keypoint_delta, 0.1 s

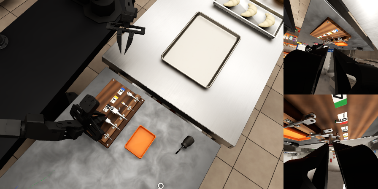R -27 835 295, 63 61 47, -69 17 71, 9. L 29 777 553, -7 55 -83, 100 0 -8, 12. Camera 909, 12 90 42, 99 -13 0

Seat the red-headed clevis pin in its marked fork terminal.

R500502500497500503503499497 L500500500500500500500500500
